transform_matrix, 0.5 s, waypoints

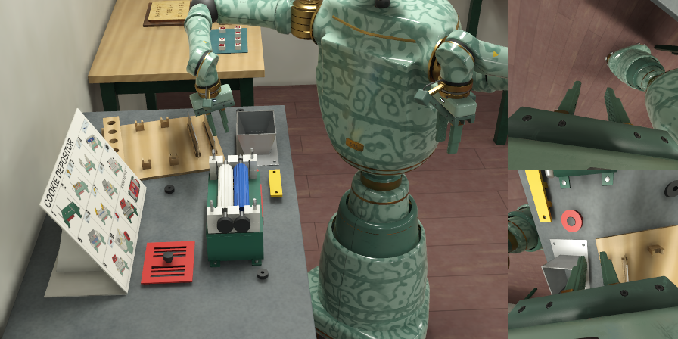R 376 -303 136, -14 10 -99, 82 -54 -17, 24. L 312 348 327, -1 0 -100, -52 -85 0, 42. Base. Camera 1516 937 1125, -59 -58 -56, -69 73 -2
right matrix: 0.550 0.823 -0.141 0.376 0.835 -0.542 0.096 -0.303 0.003 -0.170 -0.985 0.136; gripper: 0.024
left matrix: 0.854 -0.521 -0.006 0.312 -0.521 -0.854 0.004 0.348 -0.007 -0.001 -1.000 0.327; gripper: 0.042
base: 0.000 0.000 0.000

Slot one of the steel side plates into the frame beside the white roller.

right matrix: 0.556 0.831 -0.010 0.355 0.831 -0.556 0.012 -0.440 0.005 -0.015 -1.000 0.127
left matrix: 0.854 -0.521 -0.005 0.312 -0.521 -0.854 0.005 0.348 -0.007 -0.002 -1.000 0.327
